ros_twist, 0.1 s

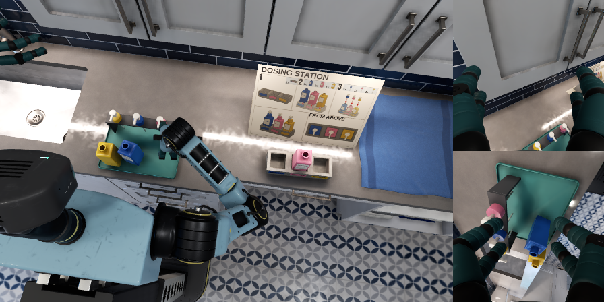R 375 -66 201, 21 35 -91, -96 -11 -26, 61, tips 19 -38 131, 19 39 131, -19 39 131, -19 -38 131. L 453 217 601, 84 -49 -24, -50 -87 0, 112, tips 19 66 131, 19 -66 131, -19 -66 131, -19 66 131. Base. Camera 29 -307 1201, 32 4 -95, 13 -99 0

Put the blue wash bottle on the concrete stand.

right_twist: {linear: {x: -0.050, y: 0.260, z: -0.035}, angular: {x: 0.29, y: 0.13, z: -0.57}}
right_gripper: {position: 0.062}
right_thumb: {thumb_x: 0.000, thumb_y: 0.000, thumb_z: 0.000}
right_index: {index_x: 0.000, index_y: 0.000, index_z: 0.000}
right_middle: {middle_x: 0.000, middle_y: 0.000, middle_z: 0.000}
right_ring: {ring_x: 0.000, ring_y: 0.000, ring_z: 0.000}
left_twist: {linear: {x: 0.000, y: 0.000, z: 0.000}, angular: {x: 0.00, y: 0.00, z: 0.00}}
left_gripper: {position: 0.112}
left_thumb: {thumb_x: 0.000, thumb_y: 0.000, thumb_z: 0.000}
left_index: {index_x: 0.000, index_y: 0.000, index_z: 0.000}
left_middle: {middle_x: 0.000, middle_y: 0.000, middle_z: 0.000}
left_ring: {ring_x: 0.000, ring_y: 0.000, ring_z: 0.000}
cmd_vel: {linear: {x: 0.000, y: 0.000}, angular: {z: 0.00}}
